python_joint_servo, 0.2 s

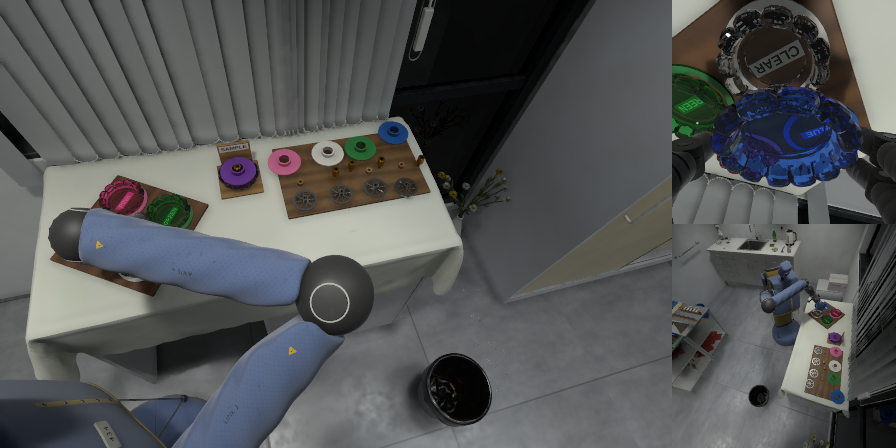R joints 121 11 -81 126 -61 9 53, 456 273 1030, 14 50 -86, -97 26 -1, 115, tips 0 -70 177, 15 66 178, -15 69 178. Torso joints 459. Base. Camera 361 -396 1908, 45 25 -86, 58 -81 7
arm.servo_j([2.114, 0.195, -1.412, 2.205, -1.065, 0.157, 0.922])
arm.gripper.move(0.115)
arm.move_thumb(0.000, -0.070, 0.177)
arm.move_index(0.015, 0.066, 0.178)
arm.move_middle(-0.015, 0.069, 0.178)
torso.move(0.459)
base.move(0.000, 0.000, 0.000)

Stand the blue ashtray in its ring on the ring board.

arm.servo_j([2.147, 0.089, -1.426, 2.136, -1.032, 0.164, 0.934])
arm.gripper.move(0.100)
arm.move_thumb(0.000, -0.053, 0.178)
arm.move_index(0.015, 0.050, 0.178)
arm.move_middle(-0.015, 0.055, 0.180)
torso.move(0.460)
